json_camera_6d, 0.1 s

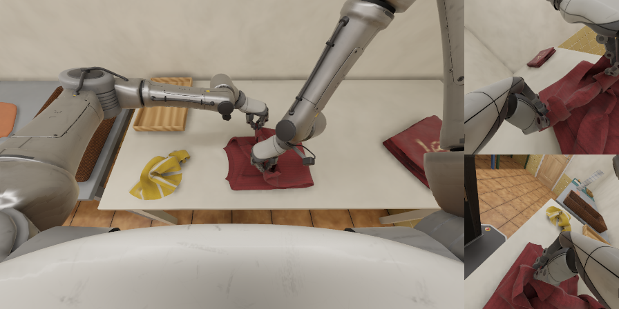R 116 47 611, 14 49 86, -99 10 11, 0, tips 17 40 136, 26 54 136, 6 56 136, -11 52 131. L 110 -119 703, 18 48 86, -98 12 14, 1, tips 16 -38 135, 24 -55 136, 6 -55 137, -11 -52 132. Base. Head 0 60. Camera 674, 0 -49 -87
{"right": {"position": [0.116, 0.047, 0.611], "rotation": [0.033, 0.869, -0.494, -0.989, 0.099, 0.108], "gripper": 0.000, "thumb": [0.017, 0.040, 0.136], "index": [0.026, 0.054, 0.136], "middle": [0.006, 0.056, 0.136], "ring": [-0.011, 0.052, 0.131]}, "left": {"position": [0.110, -0.119, 0.703], "rotation": [0.031, 0.871, -0.491, -0.983, 0.116, 0.144], "gripper": 0.001, "thumb": [0.016, -0.038, 0.135], "index": [0.024, -0.055, 0.136], "middle": [0.006, -0.055, 0.137], "ring": [-0.011, -0.052, 0.132]}, "base": [0.000, 0.000, 0.000], "head": [0.001, 1.052]}

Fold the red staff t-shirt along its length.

{"right": {"position": [0.102, 0.055, 0.623], "rotation": [0.033, 0.869, -0.494, -0.988, 0.104, 0.117], "gripper": 0.000, "thumb": [0.020, 0.064, 0.126], "index": [0.022, 0.040, 0.130], "middle": [0.006, 0.049, 0.132], "ring": [-0.011, 0.051, 0.131]}, "left": {"position": [0.096, -0.111, 0.717], "rotation": [0.031, 0.870, -0.492, -0.981, 0.121, 0.152], "gripper": 0.000, "thumb": [0.019, -0.061, 0.126], "index": [0.021, -0.040, 0.130], "middle": [0.006, -0.047, 0.132], "ring": [-0.011, -0.052, 0.132]}, "base": [0.000, 0.000, 0.000], "head": [0.000, 1.052]}
